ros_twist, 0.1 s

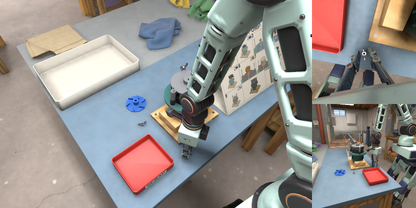R 340 27 22, 0 0 -100, 60 -80 0, 26. Base. Camera 65 292 724, 57 -30 -76, -50 -87 -3

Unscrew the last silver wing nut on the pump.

twist: {linear: {x: 0.000, y: 0.000, z: 0.090}, angular: {x: 0.00, y: 0.00, z: 0.00}}
gripper: {position: 0.026}
cmd_vel: {linear: {x: 0.000, y: 0.000}, angular: {z: 0.00}}
